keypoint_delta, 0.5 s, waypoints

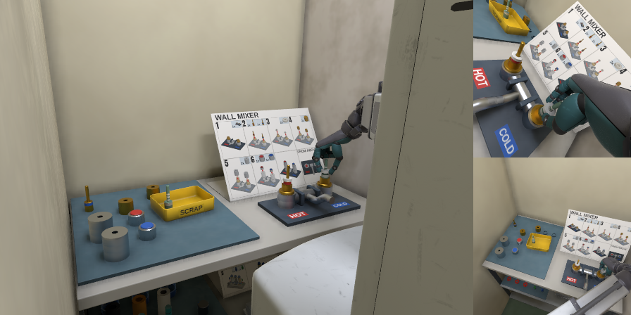R 291 324 998, 0 100 0, -83 0 56, 21, tips 15 30 122, 24 66 123, 6 66 123, -8 30 74, -17 31 66. Base. Camera 433, 1 28 96, 100 -2 0

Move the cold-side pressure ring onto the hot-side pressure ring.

R494441496487499508513499491t500504499i500498500m500495498r500499495l500500496
